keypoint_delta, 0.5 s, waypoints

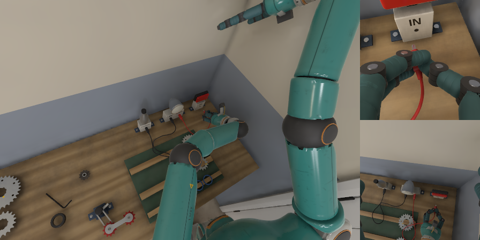R 209 243 496, -49 75 46, 74 8 66, 126, tips 0 -75 146, 12 74 147, -12 74 147. L 260 708 479, -28 66 70, 95 10 29, 0, tips 0 7 144, 12 3 141, -12 -13 147. Camera 771, 13 85 51, 99 -16 0

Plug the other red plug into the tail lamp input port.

R500500500 L490524521507496506507497507t500487494i500502500m500524489
